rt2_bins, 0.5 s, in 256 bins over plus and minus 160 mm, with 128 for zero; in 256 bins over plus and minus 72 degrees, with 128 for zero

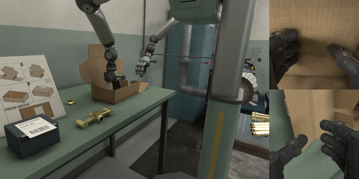R 486 -285 98, -2 64 -77, -1 77 64, 20, tips 0 -20 145, 23 18 147, 0 18 147, -23 18 146. L 477 57 23, -1 0 -100, -1 100 0, 50, tips 0 35 145, 23 -33 147, 0 -33 147, -23 -33 147. Base. Camera -155 791 336, 52 -81 -28, -84 -55 2

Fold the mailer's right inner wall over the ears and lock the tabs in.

0 128 117 112 129 128 128 216 128 128 128 128 128 128 128 128 128 128 128 128 128 128 122 128 128 128 152 128 128 128 128 128 128 128 128 128 128 128 128 128 128 128
